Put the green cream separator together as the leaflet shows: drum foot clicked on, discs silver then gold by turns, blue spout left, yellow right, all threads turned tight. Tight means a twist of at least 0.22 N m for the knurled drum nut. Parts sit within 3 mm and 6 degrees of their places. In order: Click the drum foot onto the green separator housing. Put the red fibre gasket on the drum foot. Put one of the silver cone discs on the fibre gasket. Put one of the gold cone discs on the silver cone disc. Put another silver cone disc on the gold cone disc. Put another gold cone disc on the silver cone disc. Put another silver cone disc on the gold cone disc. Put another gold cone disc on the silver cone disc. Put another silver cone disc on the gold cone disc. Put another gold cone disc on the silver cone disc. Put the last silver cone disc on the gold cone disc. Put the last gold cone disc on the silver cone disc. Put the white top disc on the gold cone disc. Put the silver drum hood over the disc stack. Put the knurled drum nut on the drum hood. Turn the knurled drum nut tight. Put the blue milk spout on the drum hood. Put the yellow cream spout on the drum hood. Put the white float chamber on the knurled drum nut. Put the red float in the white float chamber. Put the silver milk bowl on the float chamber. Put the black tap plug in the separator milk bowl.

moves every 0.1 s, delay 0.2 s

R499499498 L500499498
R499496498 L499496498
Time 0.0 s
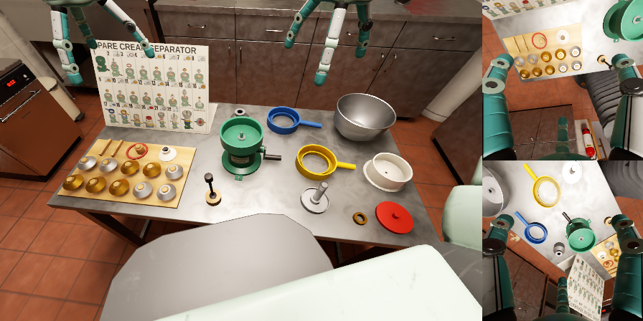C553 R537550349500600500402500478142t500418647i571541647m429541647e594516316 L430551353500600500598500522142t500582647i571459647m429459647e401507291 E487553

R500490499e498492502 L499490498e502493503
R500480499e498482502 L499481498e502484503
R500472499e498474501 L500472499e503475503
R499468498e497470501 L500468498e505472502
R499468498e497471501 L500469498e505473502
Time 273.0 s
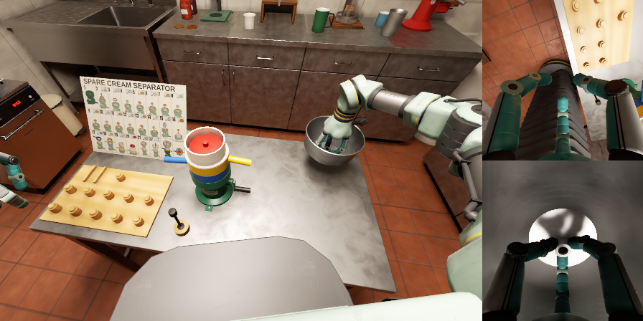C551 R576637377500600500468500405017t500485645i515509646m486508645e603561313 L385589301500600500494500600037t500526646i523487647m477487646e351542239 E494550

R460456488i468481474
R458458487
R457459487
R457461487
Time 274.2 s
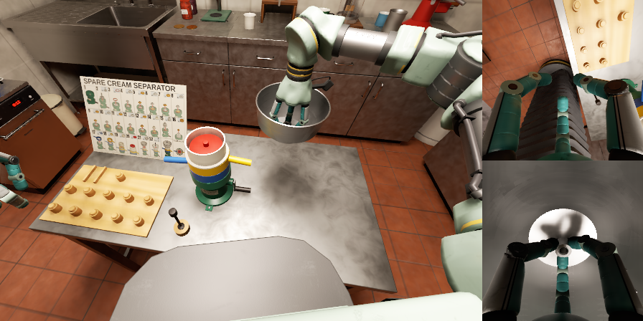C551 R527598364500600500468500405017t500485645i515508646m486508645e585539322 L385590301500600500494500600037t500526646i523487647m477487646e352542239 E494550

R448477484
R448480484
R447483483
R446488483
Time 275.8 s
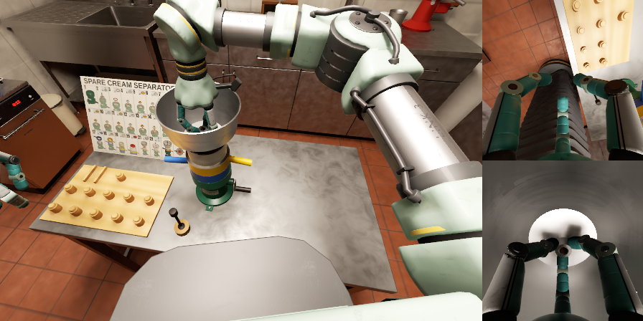C551 R473591350500600500468500405017t500485645i515508646m486508645e540535328 L385589301500600500494500600037t500526646i523487647m477487646e352541240 E494550

R502503500498500499500i467481473m529484478
R502506500
R503507499499500500500
R502506499
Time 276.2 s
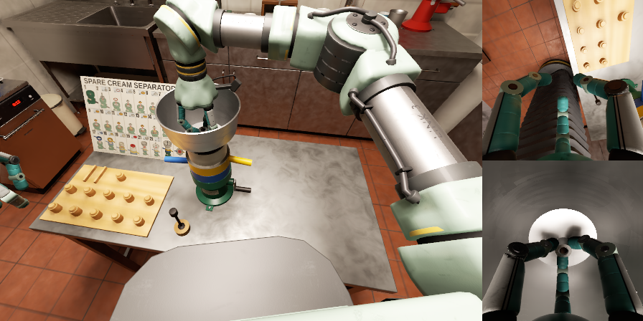C551 R473592351501600498468498405017t500485645i515509646m486508645e540535328 L385590301500600500494500600037t500526646i523487647m477487646e352541240 E494550

R502505498
hold
R501500498
hold
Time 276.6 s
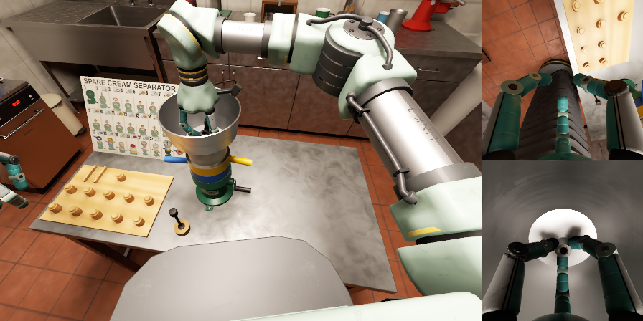C551 R473595350501600498468498405017t500485645i515509646m486508645e540537328 L385590301500600500494500600037t500526646i523487647m477487646e352541239 E494550

hold
R501498499500498500500t500513494i482489489m516491491 L509502500
R501498499500497500500t500499500i499500500m501500500 L518507502
R502498499500496500500t500499500i501501500m499501500 L531515505
R502496499500497500500t500498500i502501500m498501500 L541520507
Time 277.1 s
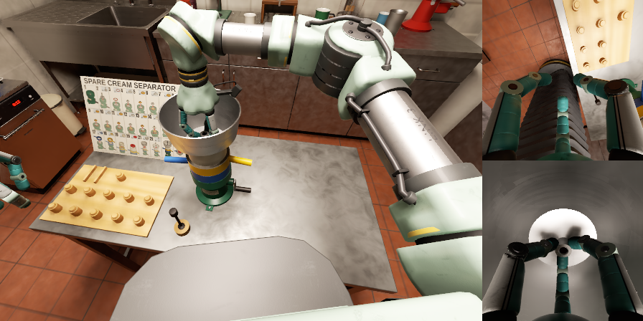C551 R473595351501600498469498405018t500484645i515509646m485508645e540537329 L388591301500600500494500600037t500526646i523487647m477487646e352541241 E494550

R502488499t500497499i503501499m498502499 L550525509
R502477498500499500500t500493500i506503500m495503500 L555527510
R505460498t500493501m494504501 L556528509
R511447497t500495501 L557528509e520496555
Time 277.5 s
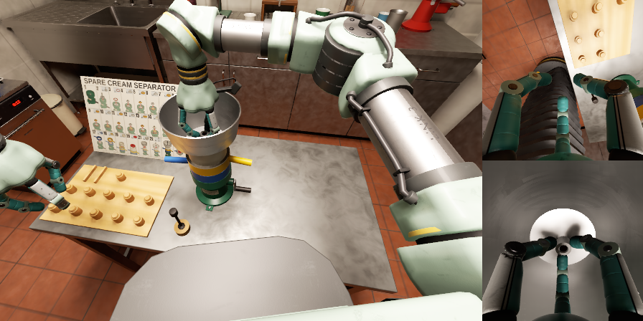C551 R474592351501600498472498404027t500479645i519511646m482510645e540535328 L403599304499600500494500600037t500526646i523487647m477487646e355538254 E494550

R525442495t500497501 L556528509e526498558
R539446492501501500500 L557528510
R555460491i501500500 L557529510
R564474490 L557528510
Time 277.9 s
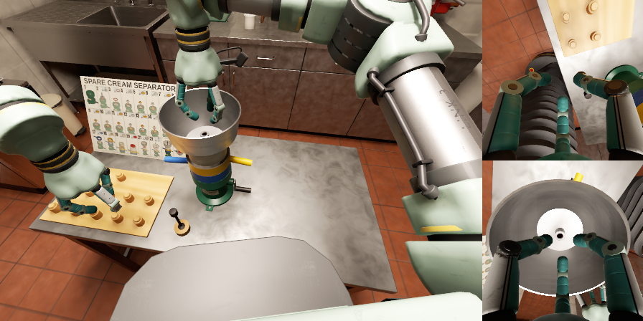C551 R481573349501600498472499404037t500474646i523513646m477513646e546522325 L423610308499600500494500600037t500526646i523487647m477487646e365537274 E494550

R570489490500501500500t500499500 L553527509
R570500489 L548524509
R570510488500502500500 L538519507
R568517488 L527513504
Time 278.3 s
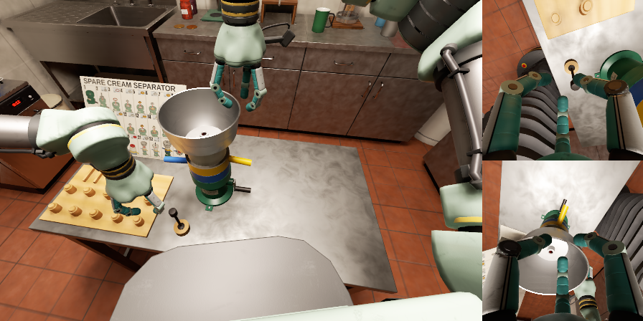C551 R504567346501600499471500404038t500473646i523513646m477513646e568518321 L442620311500600500494500600037t500526646i523487647m477487646e377542293 E494550

R566524489e562524485 L515506501
R564529489500501500500
R559532490
R553533491500501500500
